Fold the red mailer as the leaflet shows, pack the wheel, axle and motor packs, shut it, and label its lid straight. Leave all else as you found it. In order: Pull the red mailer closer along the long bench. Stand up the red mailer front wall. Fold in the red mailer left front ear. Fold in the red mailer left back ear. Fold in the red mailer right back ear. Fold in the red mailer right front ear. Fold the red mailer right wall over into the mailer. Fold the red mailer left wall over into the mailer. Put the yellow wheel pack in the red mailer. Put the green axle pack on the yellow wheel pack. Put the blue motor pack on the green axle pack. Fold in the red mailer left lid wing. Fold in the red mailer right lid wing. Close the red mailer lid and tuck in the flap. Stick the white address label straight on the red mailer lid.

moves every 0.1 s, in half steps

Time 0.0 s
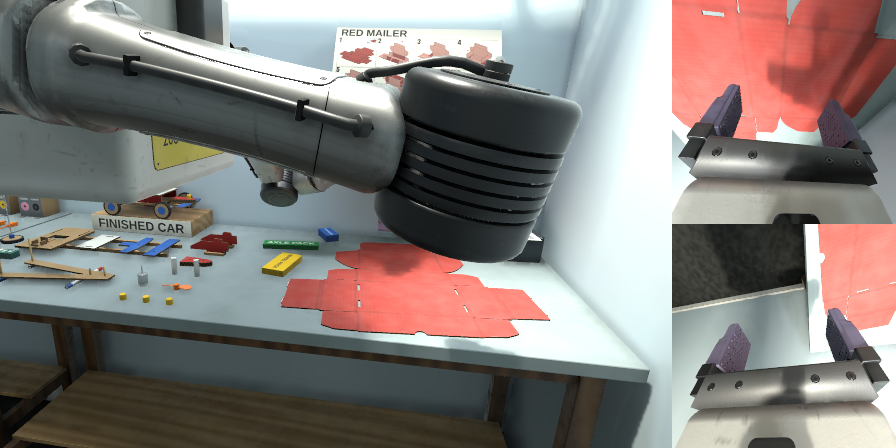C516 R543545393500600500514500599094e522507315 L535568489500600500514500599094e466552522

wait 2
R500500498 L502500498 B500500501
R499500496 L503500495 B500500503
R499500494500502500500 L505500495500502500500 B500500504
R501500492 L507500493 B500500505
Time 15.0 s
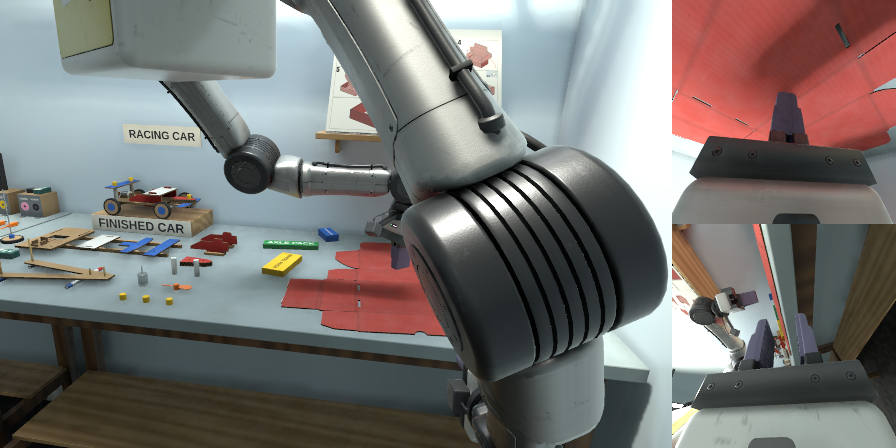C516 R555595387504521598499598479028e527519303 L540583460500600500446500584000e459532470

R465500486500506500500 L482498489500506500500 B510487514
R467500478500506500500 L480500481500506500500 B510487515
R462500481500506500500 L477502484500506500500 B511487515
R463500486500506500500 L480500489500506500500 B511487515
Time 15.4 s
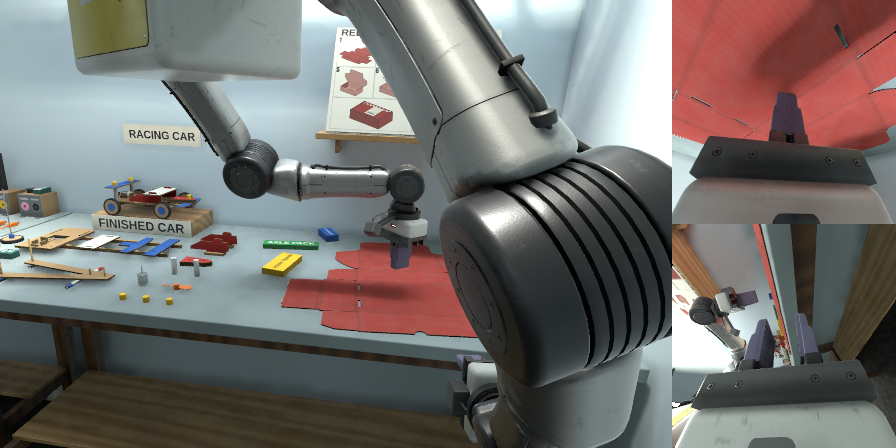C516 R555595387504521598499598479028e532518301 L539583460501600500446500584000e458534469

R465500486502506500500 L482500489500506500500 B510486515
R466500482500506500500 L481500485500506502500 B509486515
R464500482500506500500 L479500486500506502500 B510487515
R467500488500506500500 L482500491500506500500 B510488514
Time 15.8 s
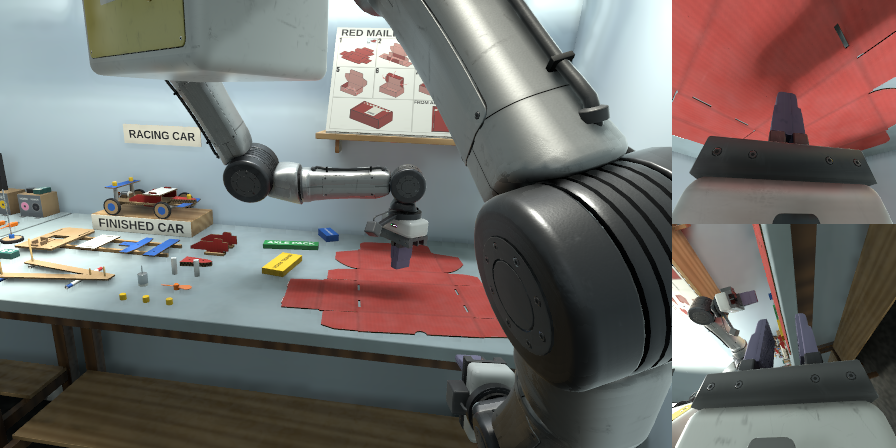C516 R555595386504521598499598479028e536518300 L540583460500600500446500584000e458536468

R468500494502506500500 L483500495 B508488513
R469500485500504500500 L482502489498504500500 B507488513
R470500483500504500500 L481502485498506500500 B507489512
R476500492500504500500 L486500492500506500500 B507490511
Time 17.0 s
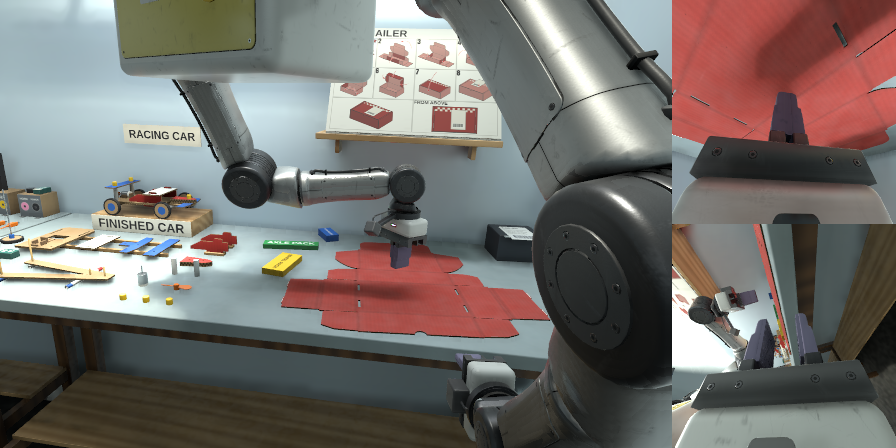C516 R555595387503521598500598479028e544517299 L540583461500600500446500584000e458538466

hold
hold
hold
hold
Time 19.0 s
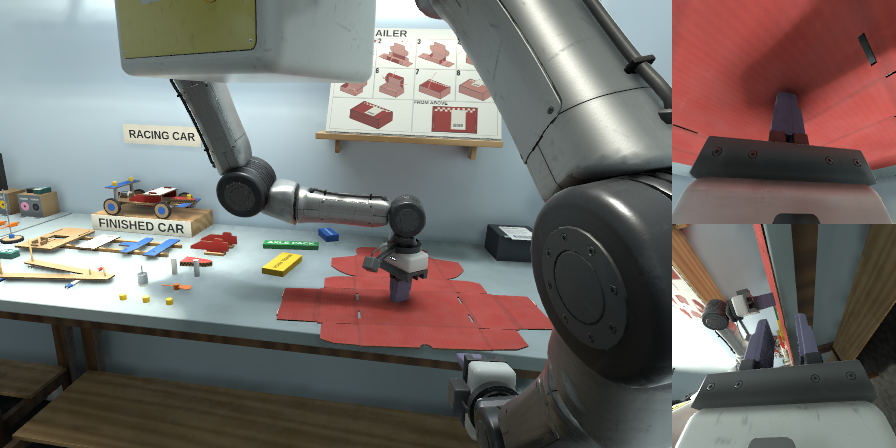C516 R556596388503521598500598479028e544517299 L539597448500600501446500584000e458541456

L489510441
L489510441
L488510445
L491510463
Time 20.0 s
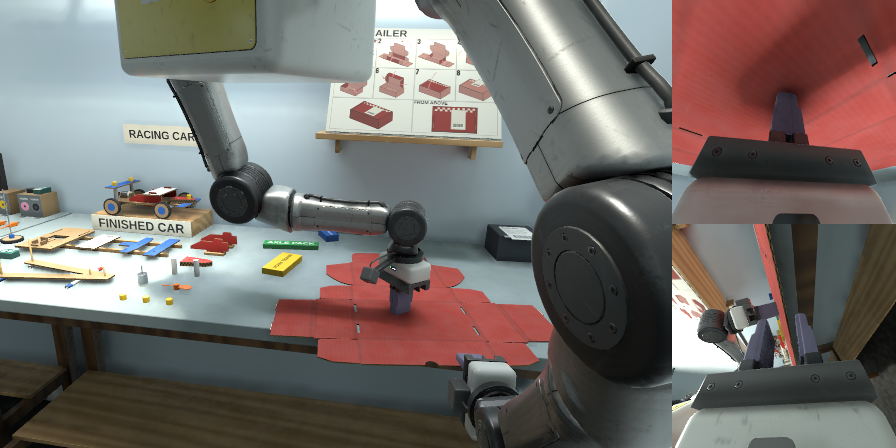C516 R556596388503521598500598479028e544517299 L537597436500600501446500584000e457543450

hold
R497500494
hold
hold
hold
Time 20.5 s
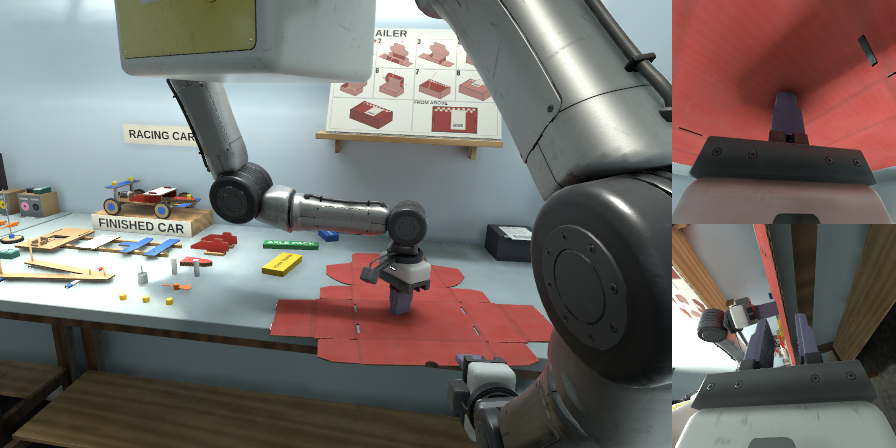C516 R556596387503521598500598479028e544517299 L537597435500600501446500584000e457543450

R503506518500498500500
R507510537500496500500
R509510547500494500500
R508508541
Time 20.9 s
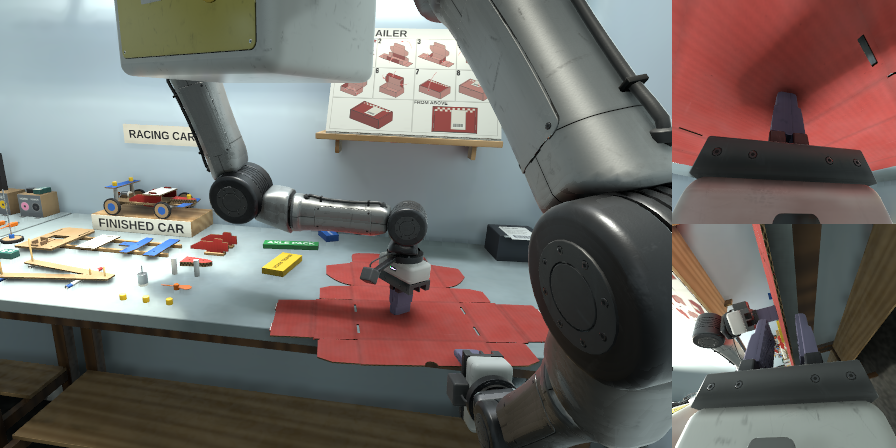C516 R557597394501521598500598479028e546520303 L537597435500600500446500584000e457543450

R508508533500496500500
R505506526500496500471
R503492516
R499480504496498501500
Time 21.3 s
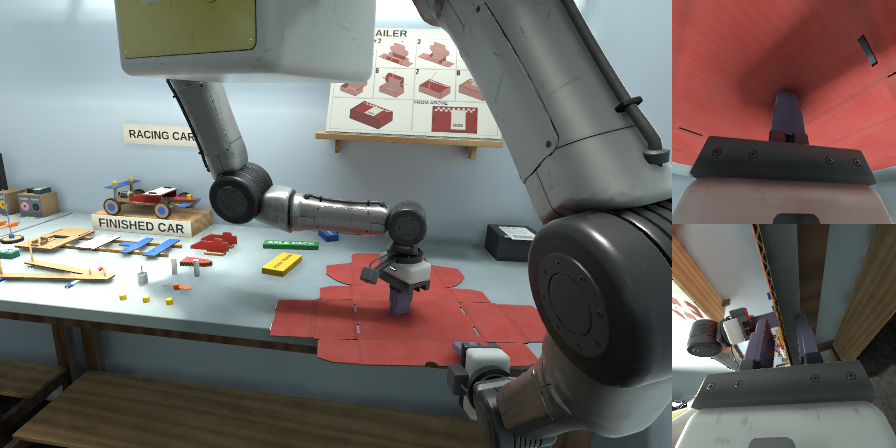C516 R558598400498520598501598480028e548523307 L537597435500600500446500584000e457543450

R500480498488500500500
R500488498478500500500
R498488502467500500500
R499484506461500499500 L495506497
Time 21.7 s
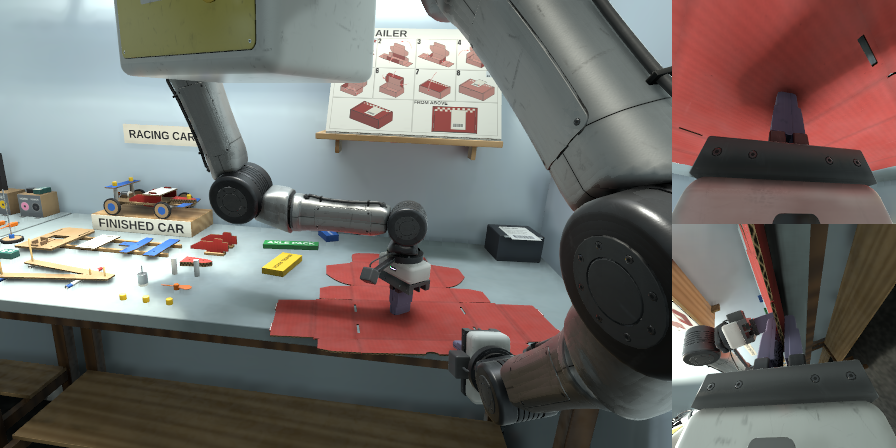C516 R558594400498535593501593465004e551518302 L537597435500600500446500584000e457543450

R499484508455500498500 L495490497
R500486510449500499500 L493468495e496500509
R500488512445500500500 L480440493500496500500e482502511
R501488516443500498500 L466426492500494500500
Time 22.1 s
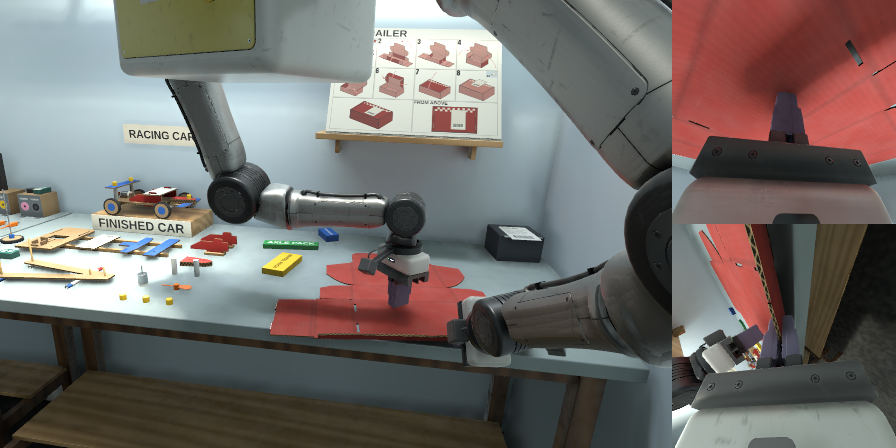C516 R558591403499565576501576435003e560512302 L535590434500600500445500584000e455543451

R503490518441504501500e548508540 L457432486500484498500
R508492519441510501500 L460442481499472494500
R510494523442514503500 L467454484499466492500
R515496526444518504500 L471462487501464492500
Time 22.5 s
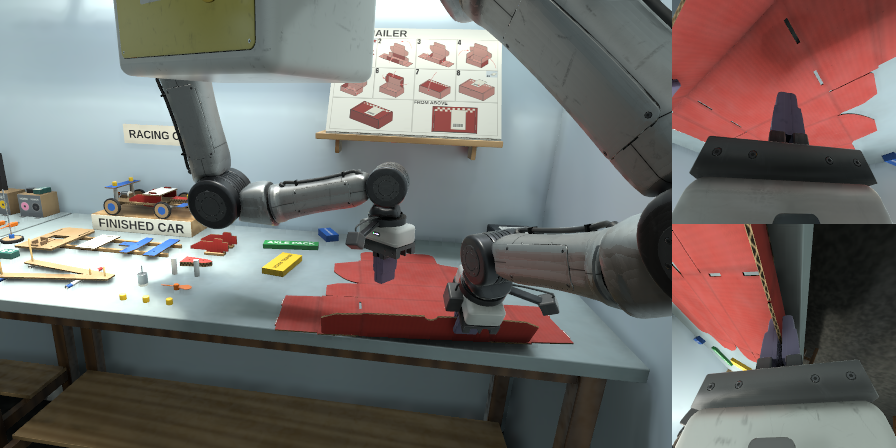C516 R559588407502590543496543410003e568517312 L527578431504600500432503573000e446545448

R517498527450518503500 L469468485501460492500
R514500522454514504500 L461474477499454492500
R509500515460508505500 L452482458499450492500
R506502509468504504500 L446490441499448492500
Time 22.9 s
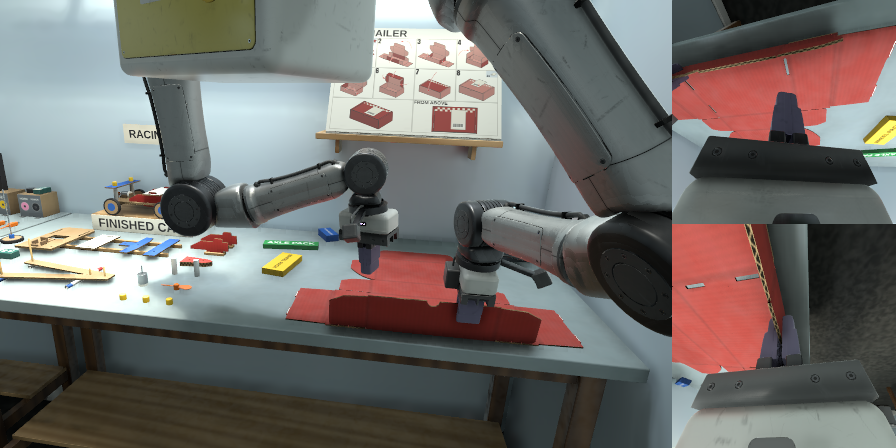C516 R562587412502599512487512402003e570525327 L519572425510599502412508547000e436547437

R501502504482502503500 L444498427499446492500e432496419
L447504424499448492500e435490423
R500502498498500500500 L466504449499466494500
hold
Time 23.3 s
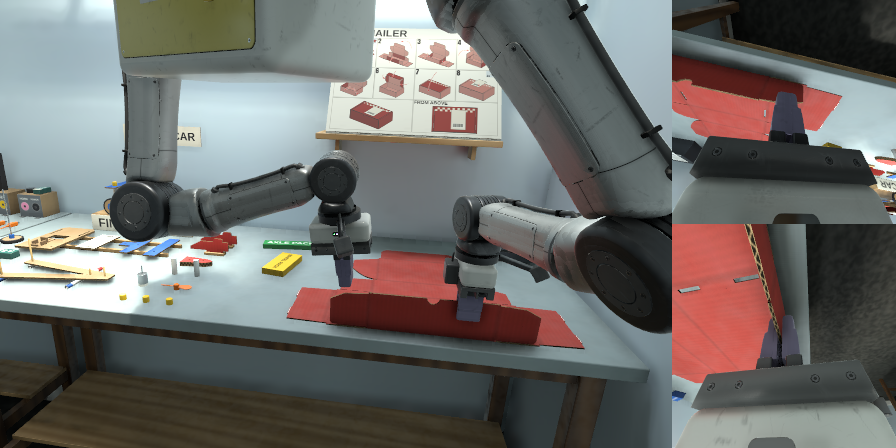C516 R562587413501600504486504401002e571527331 L508572411515599505402514514000e423546422

hold
L502500502
L500508498
L493544495
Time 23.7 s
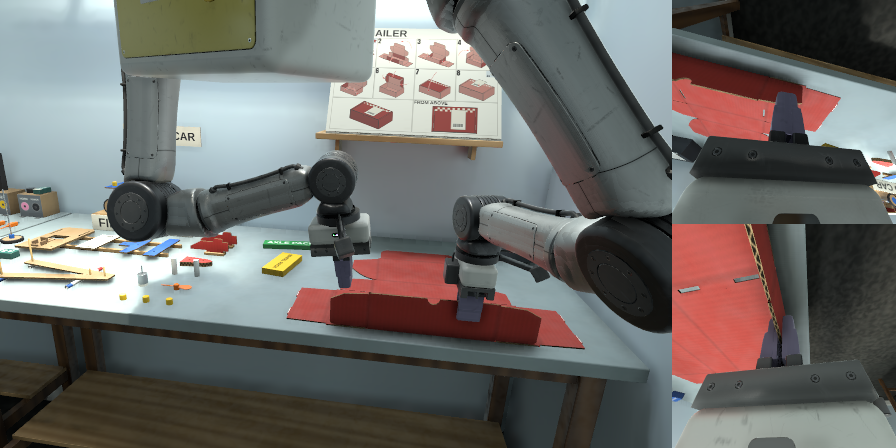C516 R562587413501600504486504401002e571527331 L508572411515599505402514514000e423546422

L489578496
L490572500
L495546507
L499524518e498504521
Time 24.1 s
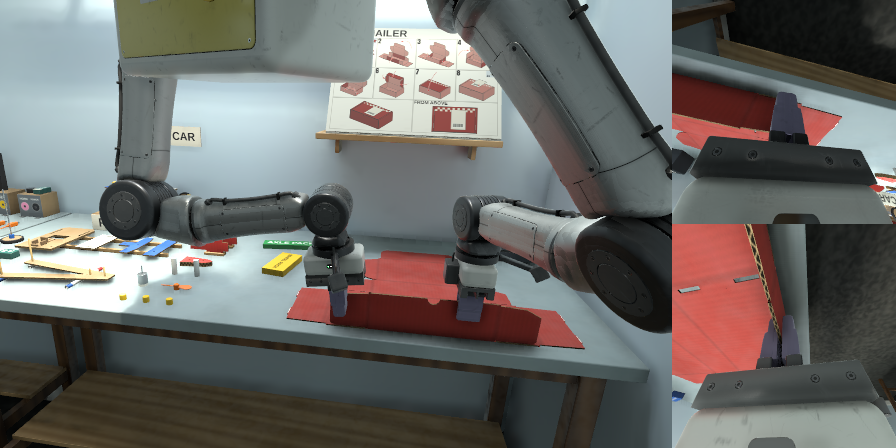C516 R562587413501600504486504401002e571527331 L507586411514599505402514514000e420545423

L504514532498500500500
L515504550494500501500
L526498562492502501500
L546498571492502501500
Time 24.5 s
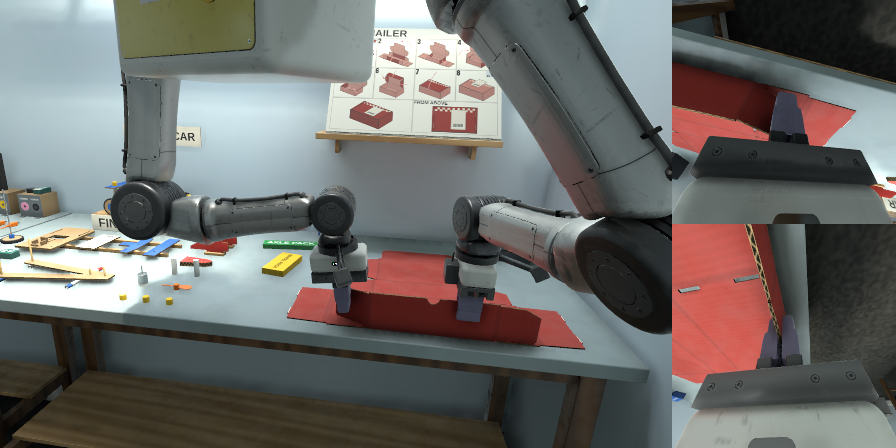C516 R562587413501600504485504401002e571527331 L509587421514599501402514514000e422547429

L561498566492500501500e558504540
L566498549492500499500
L563500531492502499500
L552502507494502501500
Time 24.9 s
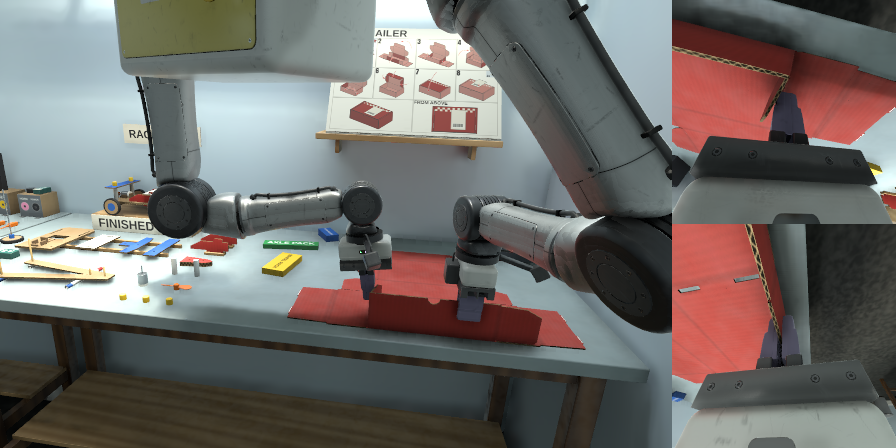C516 R563587413501600504486504401002e571527331 L522587432513599495402514514000e435547436

L544500486494500501500
L535500457494500501500
L530500444494502499500
L518500456
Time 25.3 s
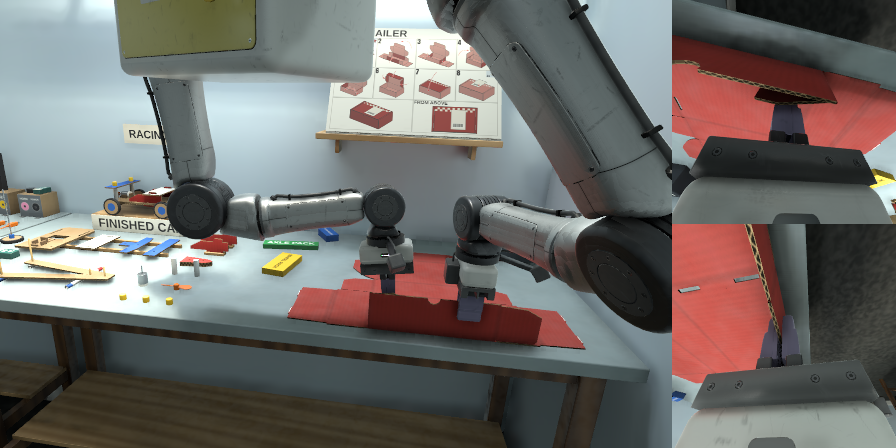C516 R563587413501600504486504401002e571527331 L531588425513599491402514514000e443546432

L504496489498500500500
L488480533
L475464572499498496500e473506544
L464466594503498485500e445508555
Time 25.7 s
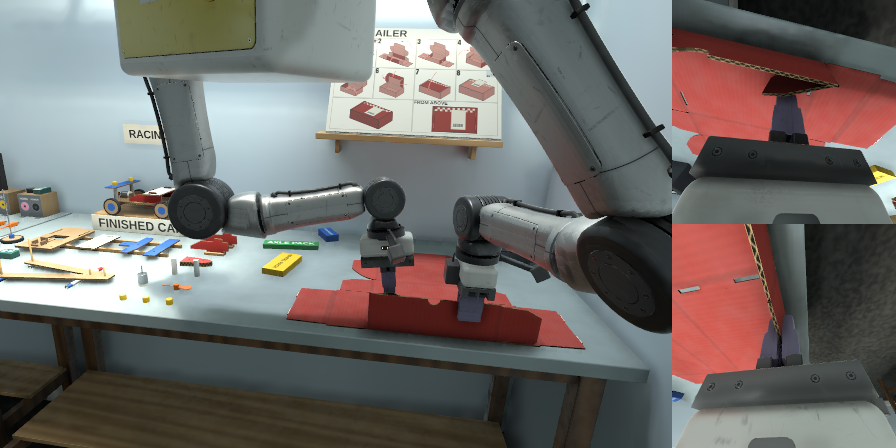C516 R562587412501600504487504401002e571527331 L529583430514599490402515513000e442547435

L458478593505498475500e424504551
L450490584506498468500e404500544
L446498581504498465500e393492540
L437508579501498463500e381484538
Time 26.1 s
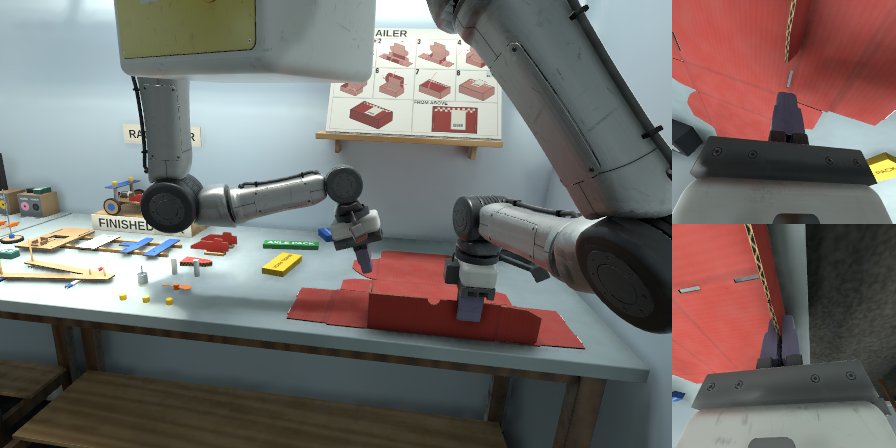C516 R562587413501600504486504401002e571527331 L520580449535593494407536513000e422547445

R500502500498500502500 L432514572497498462500
R502500498499500506500 L429518566495500460500
R504498497500500512500 L434518561495500462500
R504498497501500514500 L452522548497500472500
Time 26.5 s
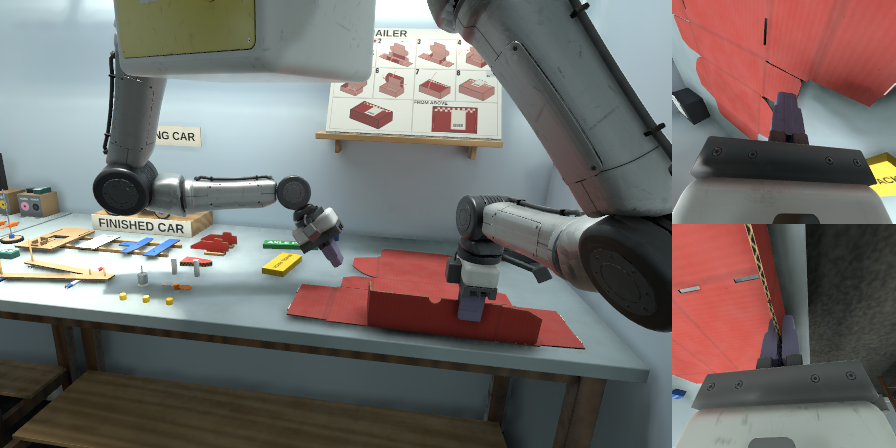C516 R563587413498600505486504401002e572526330 L505583463559580491421560511000e398540452

R504498497501500514500 L473530531499500484500
L493548518498500490500
L509560506
L536542497
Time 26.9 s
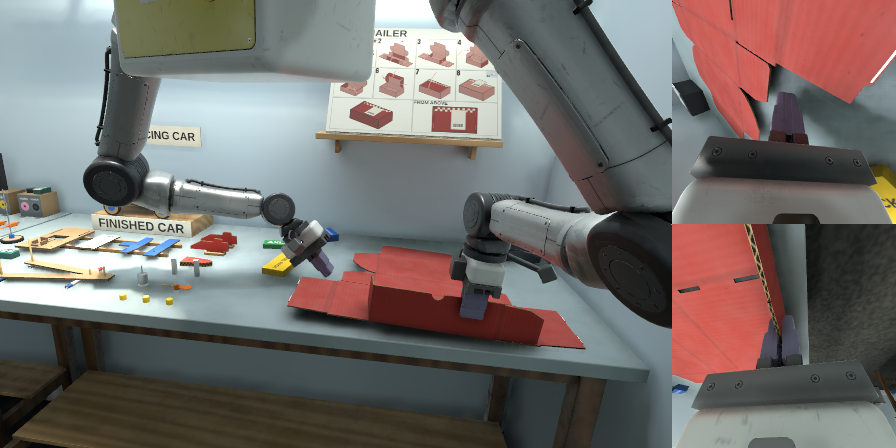C516 R563586412495600505486504401002e573525330 L502593468566574490426567510000e394538456

L562514493
L563496490501500504500
L552486493501500508500
R490506502499498504500 L545472492503500516500
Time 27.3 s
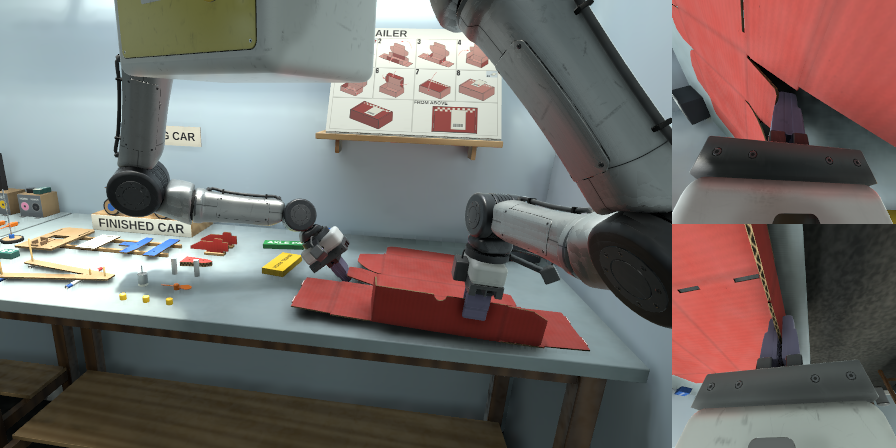C516 R565586412495600505484504401003e572525330 L514594467564576491425565511000e406542454

R486508501500496498500 L548464493505498526500
R486506503499494496500 L551468491504498532500
R488504502499494496500 L549480491505500536500
R490504502 L547494491505500538500
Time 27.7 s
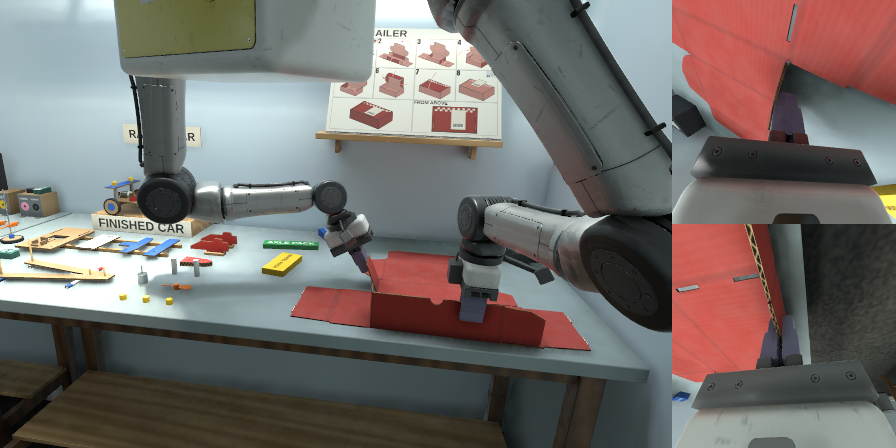C516 R563587412499600504484504401003e571526330 L523587465547588493413547512000e422545454

R492504501 L548506493507500537500
L544516494507500537500
L542524494505500538500e598490510
L535538493505500538500e593486507
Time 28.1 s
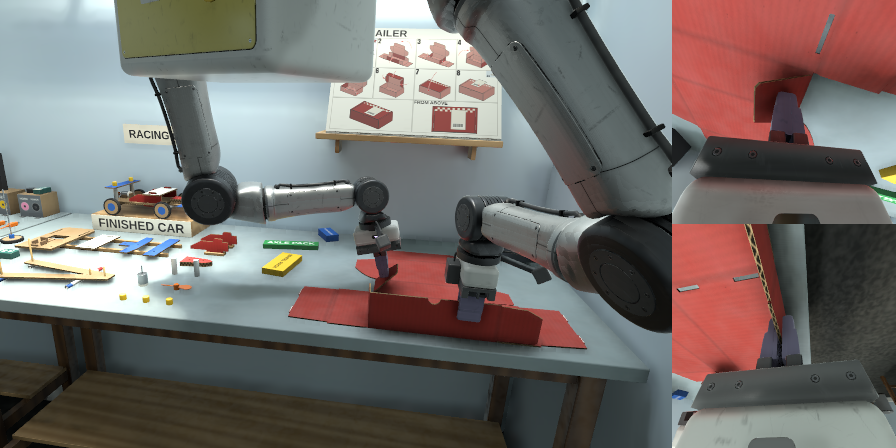C516 R563587413499600505485504401002e571526330 L533591464521598497403521514000e443545455

L530544495506498531500e582484501
R498502498497498496500 L515530495504500520500
L504504499499500506513
L500462500496500501500
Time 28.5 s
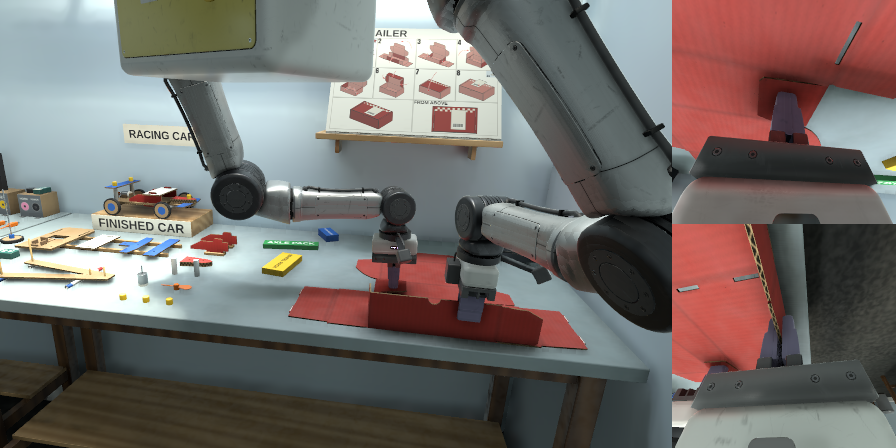C516 R563587412499600504484504401002e571526330 L537596463505600499401505514000e454542455

L500418500492500499523
L498402500490500502500
L492414501490500502528
L486440501488500502500
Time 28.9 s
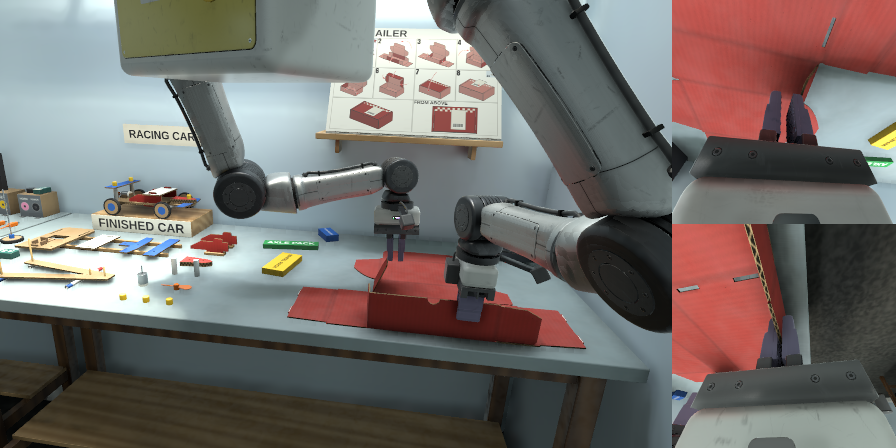C516 R562587413499600504485504401002e571526331 L537578463504600493401505514015e455542457

L474468503483500505518
L448486504472500511500
L428494505462502513500e459504522
L448496504473502509500e467502522
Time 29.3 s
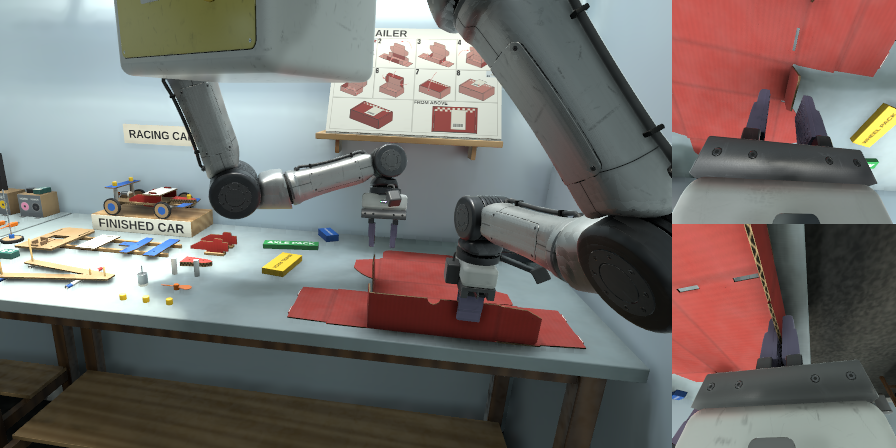C516 R562587413499600504485504401002e571526331 L527573464498596474401501514033e450543459

L480498504
hold
hold
L500534502482500503500e502494520
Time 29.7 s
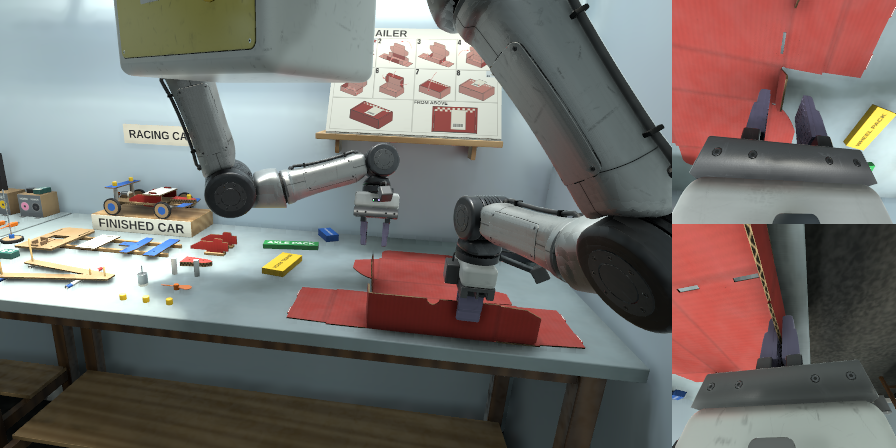C516 R562587413499600504486504401002e571526331 L525573464496595470401500514033e448543460

L500566502469500506500e507492525
L498574502465500507500
L501562494468500504500
L498552478472500503500
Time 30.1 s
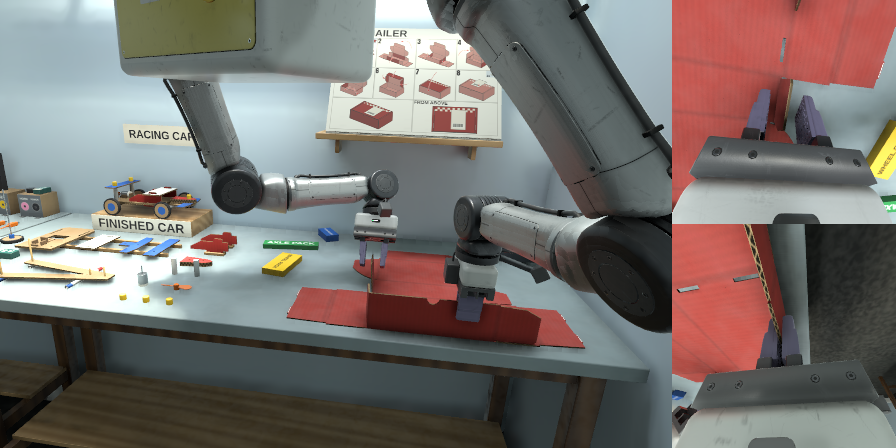C516 R562587413499600504486504401002e571526331 L525587464492585448401500514033e451541463

L494544467476500502500
L495526470
L496508480
L496498476510500498500
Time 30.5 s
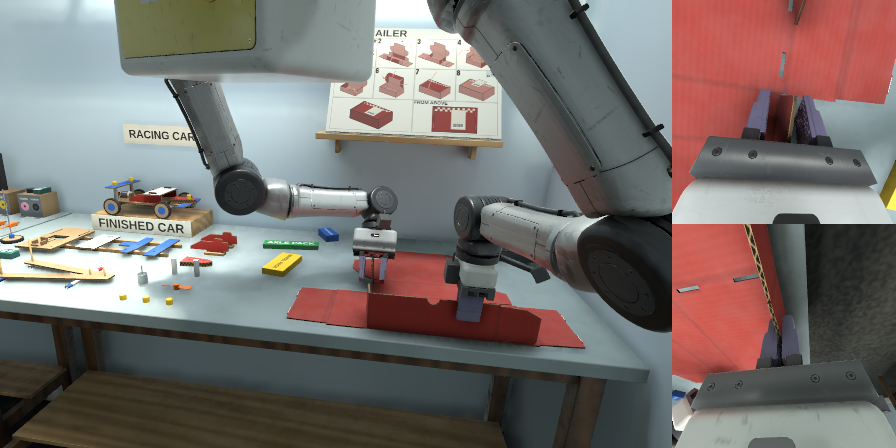C516 R562587413499600504486504401002e571526331 L525592459491579439401500514033e452542460

L493492463520500498500
L492492455528500497500
L492498455530500497500
L492502457530500497500
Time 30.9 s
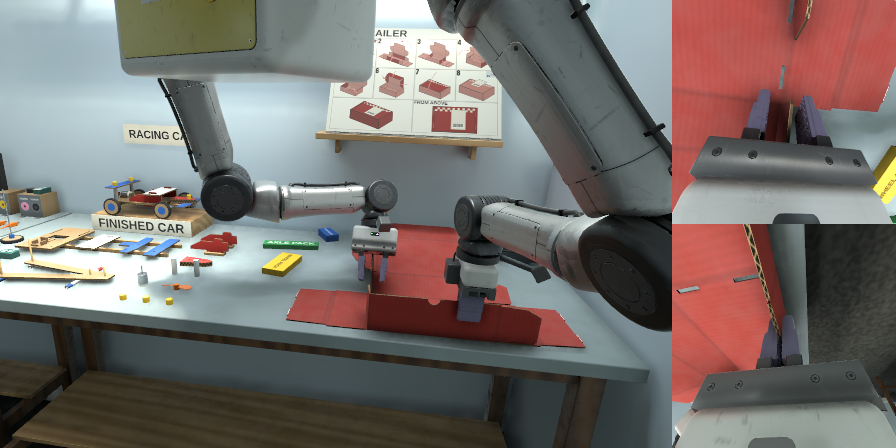C516 R562587412499600503487503401002e571526331 L524590453494589454401500514033e447544456

L492506457530500497500
L492512459532500496500
L492516465532500496500
L492520467532500496500
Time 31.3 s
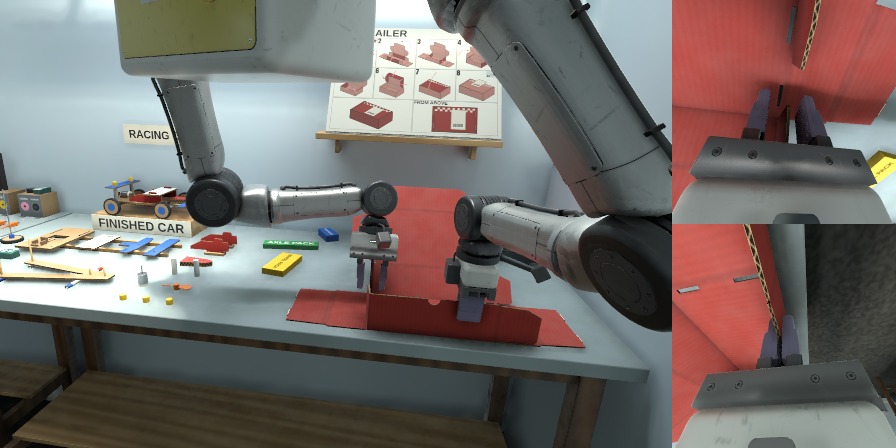C516 R562587412500600503487503401002e571526331 L523590446497597475401500514033e443545451

L492524467530500497500
L492530467530500495500
L493532473528502495466
R498504502498502498500 L494526481518500499500
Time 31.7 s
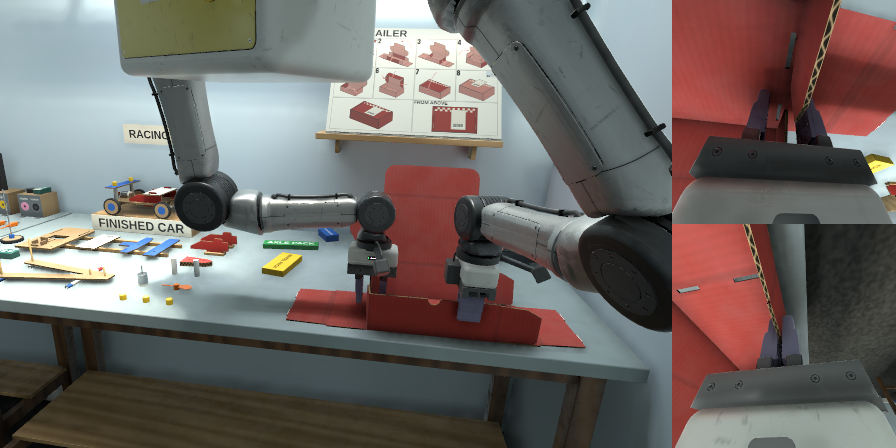C516 R562587412500600504487504401002e571526331 L522595439500600497401501514033e441546446

R500504502494502499500 L496518491
R499504504492502499500
R499504504492502499500 L498508502
hold
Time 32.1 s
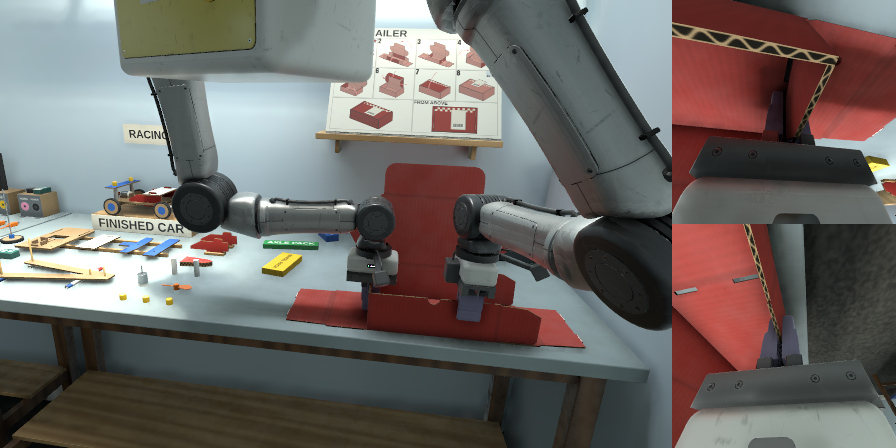C516 R562587413499600499487499401002e571527333 L522596437500600501401500514004e441546444

hold
hold
hold
Re518492507
Re539478513
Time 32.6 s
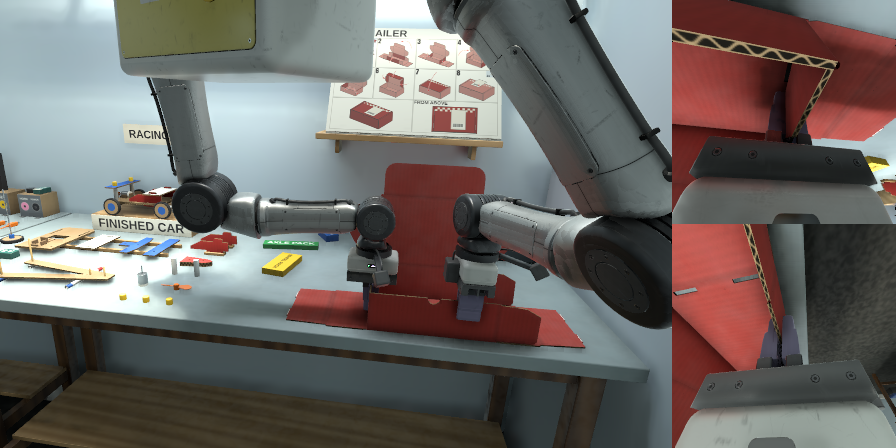C516 R562587413499600499487499401002e573526334 L522596437500600501401500514002e441546444

Re550470519
Re551468521
Re547470524
Re544470527
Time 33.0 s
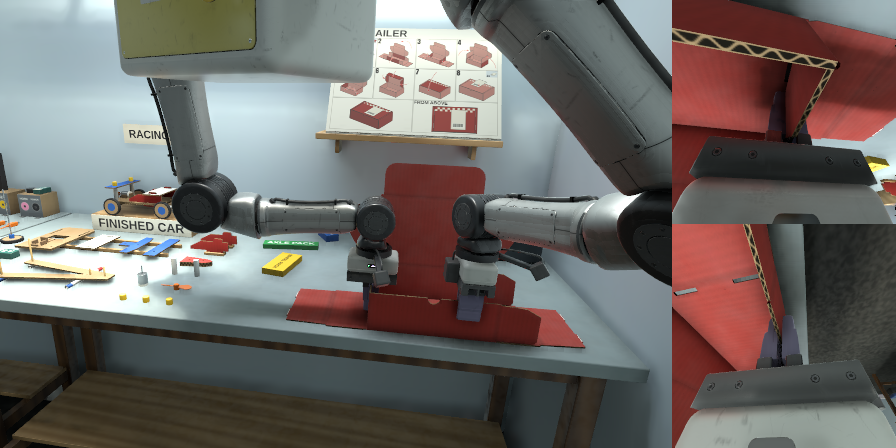C516 R562587413499600499487499401002e584520337 L522596437500600501401500514002e441547444

Re542470527
Re533474526
hold
hold
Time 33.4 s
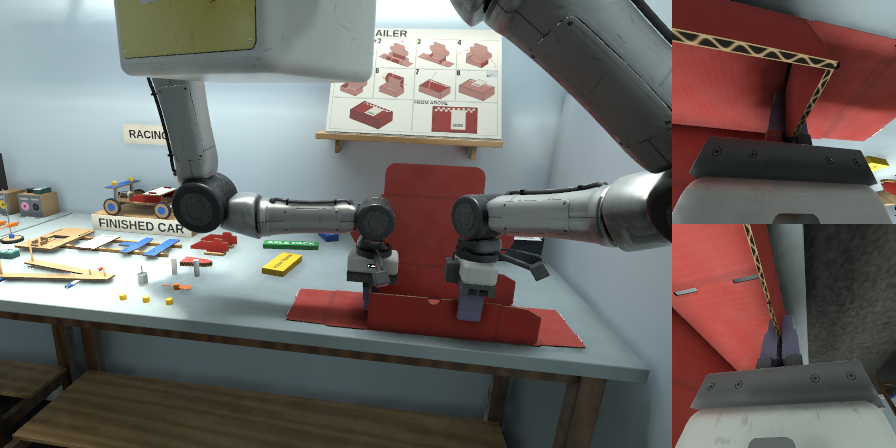C516 R562587413499600499487499401002e590514341 L522596437500600501401500514002e441546444

hold
R498504502500502498521
hold
hold
hold
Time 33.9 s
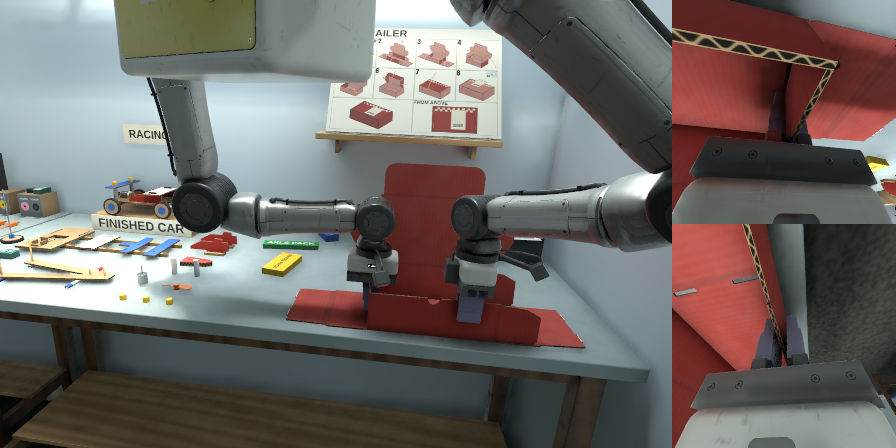C516 R562588413499600499487499401015e590514341 L522596437500600501401500514002e441546444

hold
hold
R500496500
R500488500
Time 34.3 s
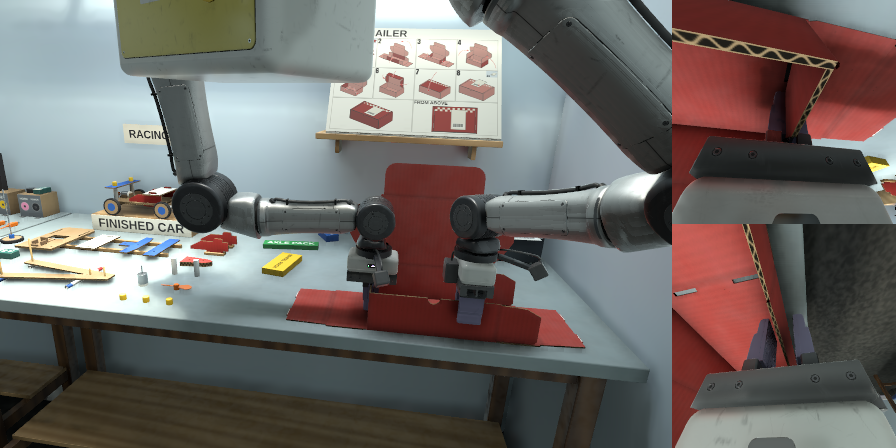C516 R562587413500600499486499401023e590514341 L522596437500600501401500514002e441546444

R502472500
R510444500
R523430502499500504491 L495508505
R544448506497502515500 L485508505
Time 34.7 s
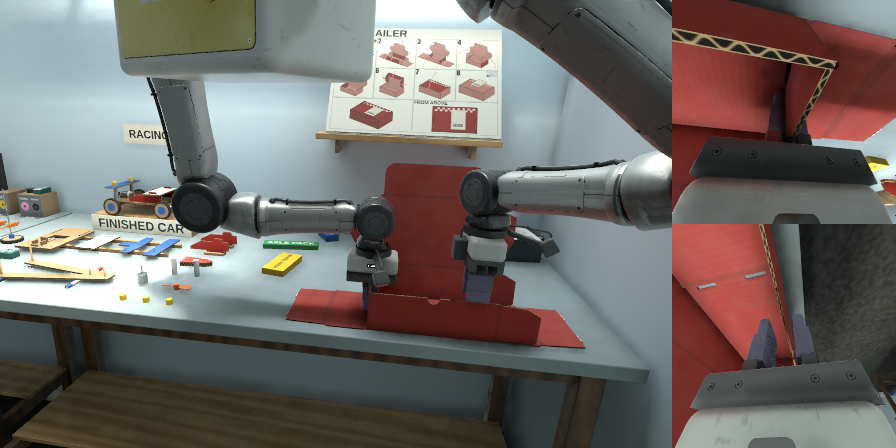C516 R566576413498600498486498401023e594510340 L522596437500600501401500514002e441546444

R555474514495504525485 L467508508
R546486520496504531500 L445508510e450502515
R527488524496502531496 L427508511
R504494532495502529500 L417508513
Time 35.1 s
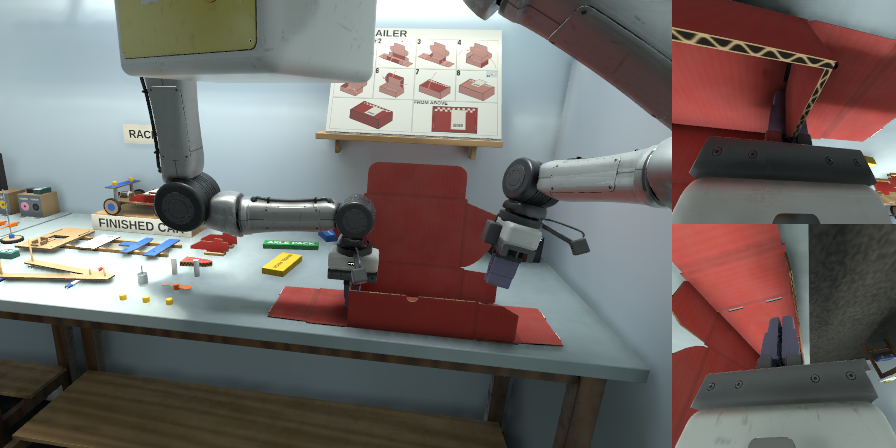C516 R574572417476597495485491402002e598504341 L511596440501600501401500514002e431547447

R490502543495504529495 L415508514
R486514555495504529500 L417508513
R492524567495504529500 L427508511
R506530574495504529500 L443508509
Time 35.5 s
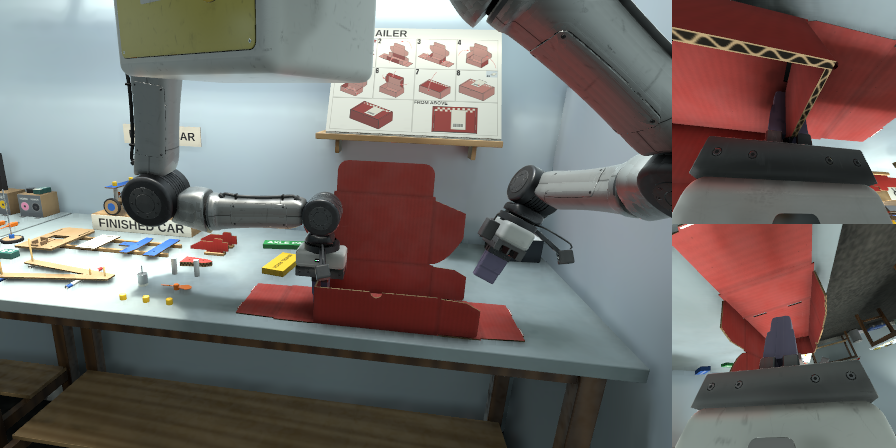C516 R573576430455589492485484402000e596510353 L496596442501600501401500514002e416545449

R518534576497502527500 L462508505
R523532579498502521500 L480508502
R517532582498502513500
R511534592
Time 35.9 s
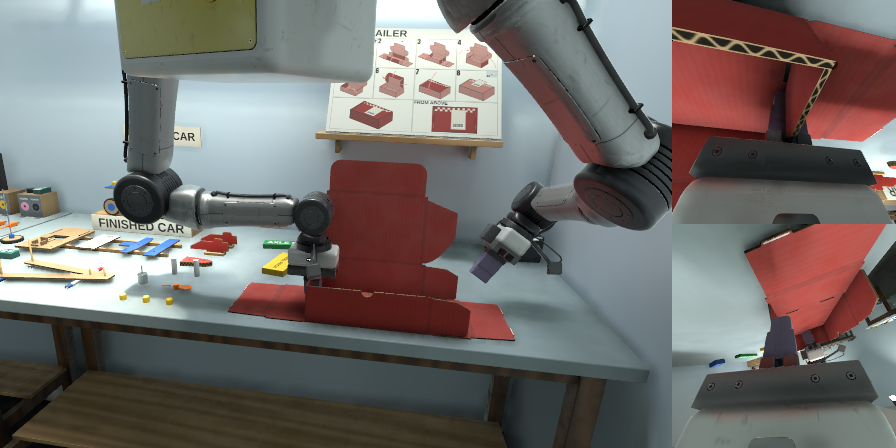C516 R577582447443582492486480403000e591517373 L493596443501600501401500514002e412545449

R495534582
R466530547
R448526505498504498500
R451522475493510497500
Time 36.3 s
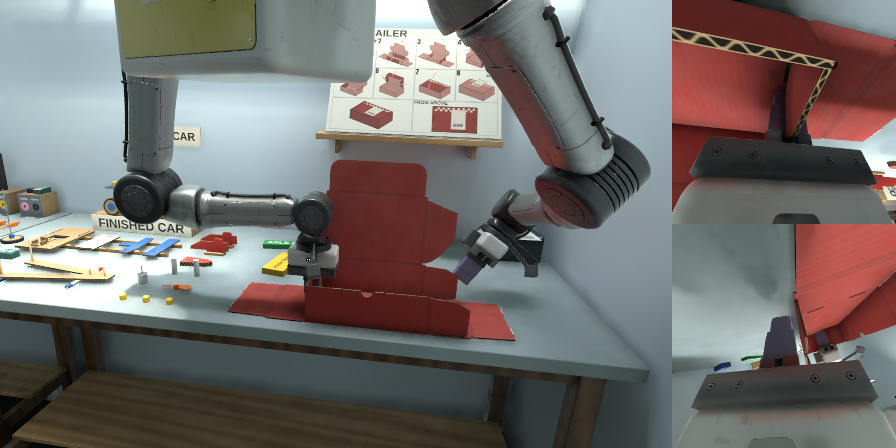C516 R570588455443582491484479403000e586520385 L493596443501600501401500514002e412545449

R461516463491520496500
R466514447486532492500e508508433
R465512441480542491500
R466508447478550490500
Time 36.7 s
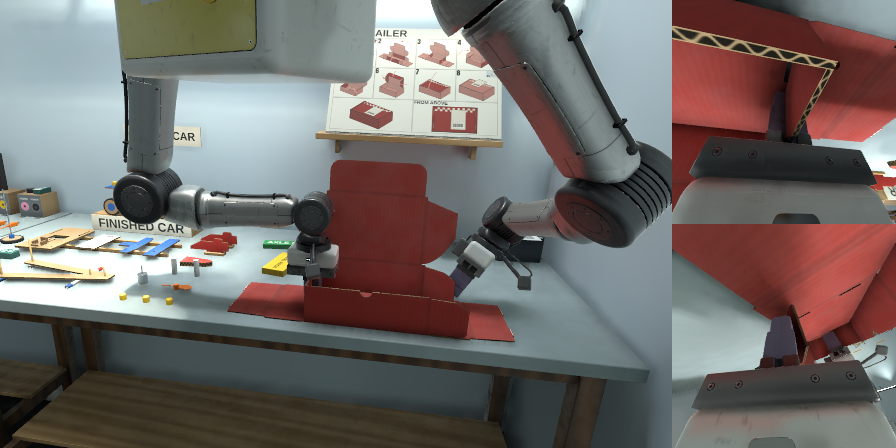C516 R563591445446584496459470414000e586522372 L493596443500600501401500515002e411545449

R466502461477552488500
R469496473481552487500
R470494479483552485500
R467490484485552484500
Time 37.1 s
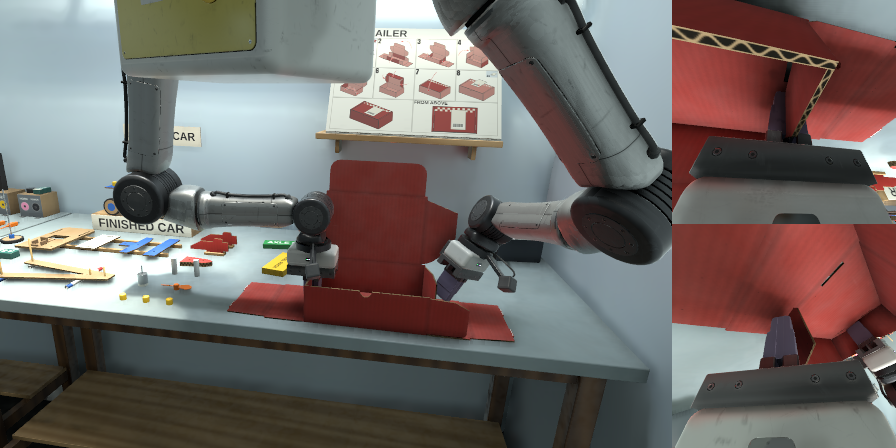C516 R557590439456590504427466441000e586523361 L493596443501600501401501515002e411545449

R465488488487554484500
R462488495491556483500
R462488501495556485500
R463488507499554484500
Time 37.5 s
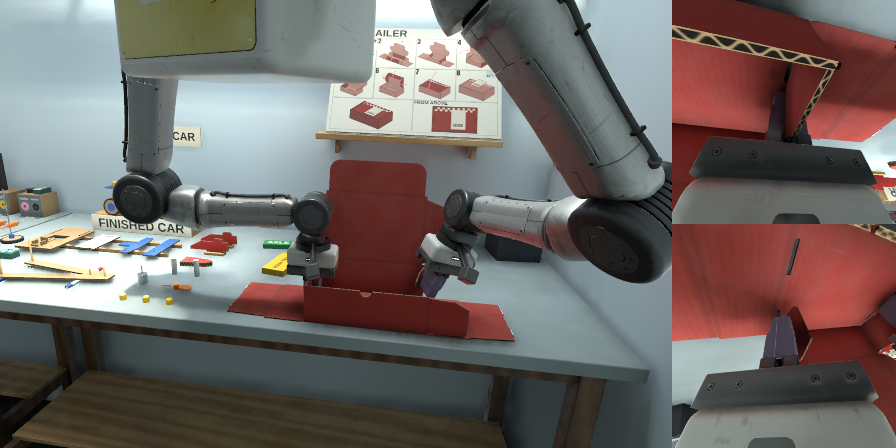C516 R549587438471595514406474477000e582526355 L493596443501600501401501515002e411545449

R461486511503554483500
R459486522509552484500
R459490534513546483500
R464498549519530482500
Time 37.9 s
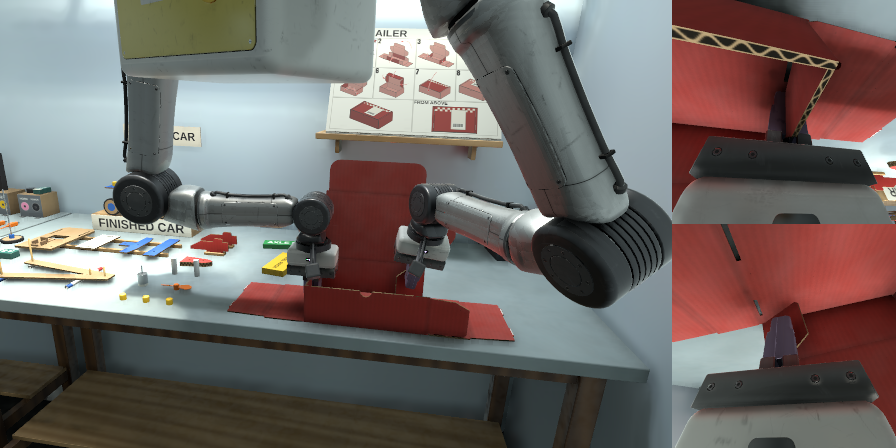C516 R541585444490595528401487510000e572533353 L493596443501600501401501514002e411545449

R473502552521516482500
R485502531512508488500
R494502509
hold
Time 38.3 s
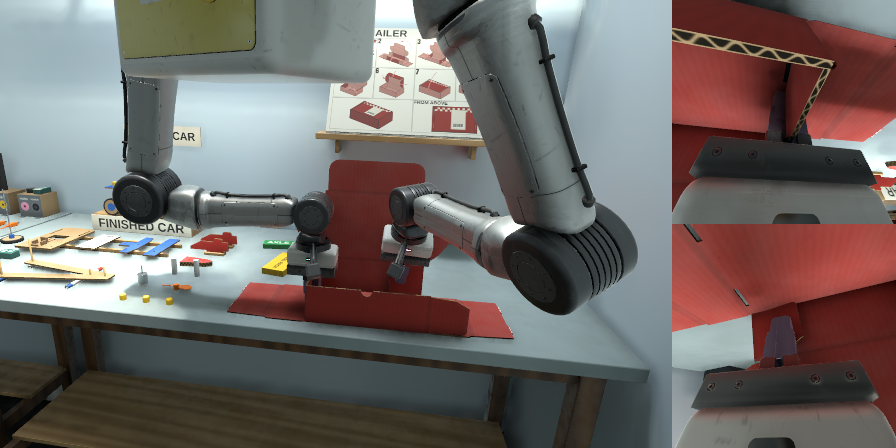C516 R538585450499594535401493514000e565537356 L493596443501600501401500513002e411545449

hold
R515476469492498503500
R531454435483498507500
R541452415477498508500
